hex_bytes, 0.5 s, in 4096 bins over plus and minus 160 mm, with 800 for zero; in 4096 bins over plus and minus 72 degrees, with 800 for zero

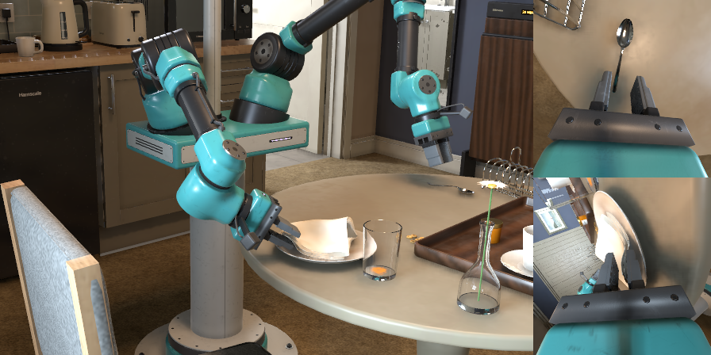R 55 511 1338, 85 50 14, -49 87 -9, 16. L 450 480 1822, 29 91 -31, -72 0 -69, 32. Camera 554, 1 28 96, 100 -2 0

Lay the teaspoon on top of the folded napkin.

8017FB76F8038027FDC0B800801800800800800A7C
